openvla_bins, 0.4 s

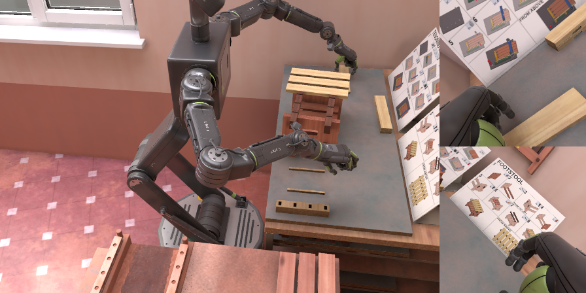R 397 72 1476, 38 67 63, 92 -37 -16, 35, tips 15 22 124, 24 72 125, 7 72 125, -10 40 66, -22 39 59. L 580 -343 2095, 4 76 65, -98 -9 17, 37, tips 14 -10 124, 15 -79 126, 6 -44 67, -10 -41 59, -21 -40 54. Base. Camera 1972, -4 -76 -65

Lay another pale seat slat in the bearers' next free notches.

128 128 128 128 128 128 93 128 128 128 128 128 128 128 128 128 128 128 128 128 128 128 128 128 129 162 130 123 100 128 128 128 128 128 128 128 128 131 128 128 129 128 128 129 128 128 128
